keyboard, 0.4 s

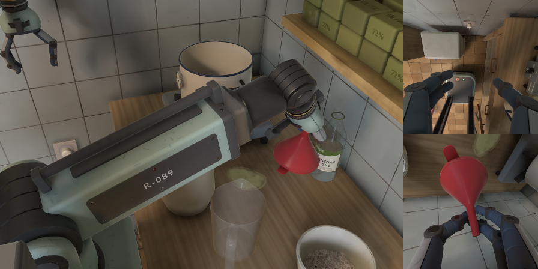R 233 505 649, 37 77 52, -54 -28 80, 0, tips 0 -9 144, 12 15 146, -12 1 144. L -439 477 890, 1 100 0, 96 -1 28, 72, tips 0 50 146, 12 -40 147, -12 -40 147. Camera 1581, 0 63 78, 100 0 0

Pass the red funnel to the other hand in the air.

R> a64 r58 w19 i4 q8 j13 L> d23 r21 s13 i5 e3 l8 x24 thumb 0 -12 0 index 0 5 0 middle 0 5 0
